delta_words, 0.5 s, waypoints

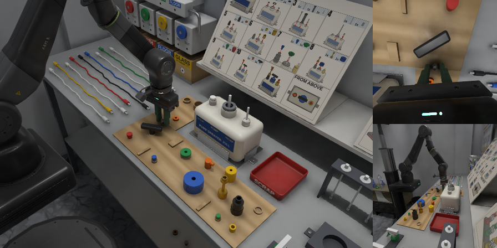R -75 704 854, 0 100 0, -79 0 62, 25. Base. Camera 1510, 1 65 76, 100 -1 0

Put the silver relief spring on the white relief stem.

R right 0 tipaway 0 close 14 B500500500
